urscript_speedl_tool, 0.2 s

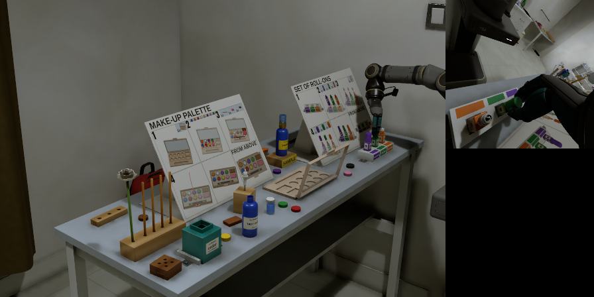R 561 649 1976, -1 100 0, -21 0 -98, 21, tips 13 23 105, 17 57 105, 4 56 105. Base. Camera 739, 0 34 94, 100 0 0

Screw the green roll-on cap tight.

speedl(in_tool([0.000, 0.000, 0.000, 0.00, 0.00, 0.00]), a=5)
rq_move(212)
set_thumb([0.000, 0.011, 0.000])
set_index([0.000, -0.014, 0.000])
set_middle([0.000, -0.019, 0.000])
set_base([0.000, 0.000, 0.00])
